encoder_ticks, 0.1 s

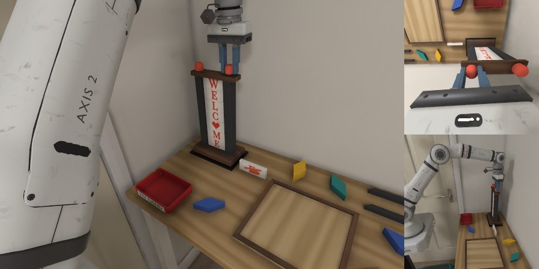R joints -10 37 66 0 77 -168, 691 115 330, 0 0 -100, 3 100 0, 26. Torso joints 536. Base. Camera 113 -180 526, 68 49 -54, 54 -84 -8
1931,2473,2797,2048,2923,136,26,536,0,0,2048

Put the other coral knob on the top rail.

1931,2474,2799,2048,2920,136,0,536,0,0,2048
